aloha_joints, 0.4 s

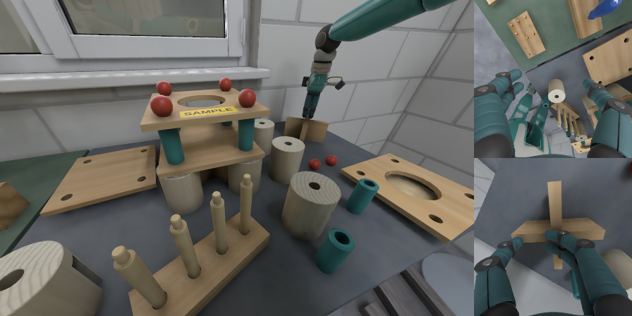R joints 43 88 -54 60 103 -68 -128, 388 -675 94, 2 -2 -100, -32 95 -3, 36, tips 0 -57 145, 12 -4 142, -12 -4 143. L joints 110 60 -89 90 -72 85 -3, 511 184 295, 1 -1 -100, 58 -81 1, 96, tips 0 57 146, 12 -56 147, -12 -55 147. Torso joints 472. Base. Head -46 34. Camera 169 -62 302, 58 -59 -56, -72 -70 0
[1.925, 1.047, -1.546, 1.568, -1.260, 1.477, -0.056, 0.76, 0.000, 0.057, 0.146, 0.012, -0.056, 0.147, -0.012, -0.055, 0.147, 0.754, 1.545, -0.949, 1.042, 1.792, -1.192, -2.234, 0.28, 0.000, -0.057, 0.145, 0.012, -0.004, 0.142, -0.012, -0.004, 0.143, 0.472, 0.000, 0.000, 0.000, -0.797, 0.601]

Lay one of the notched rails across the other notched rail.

[1.930, 1.047, -1.544, 1.568, -1.260, 1.479, -0.054, 0.76, 0.000, 0.057, 0.146, 0.012, -0.056, 0.147, -0.012, -0.056, 0.147, 0.753, 1.531, -0.947, 1.017, 1.809, -1.211, -2.258, 0.00, 0.000, -0.011, 0.136, 0.012, -0.020, 0.134, -0.012, -0.020, 0.133, 0.472, 0.000, 0.000, 0.000, -0.797, 0.601]
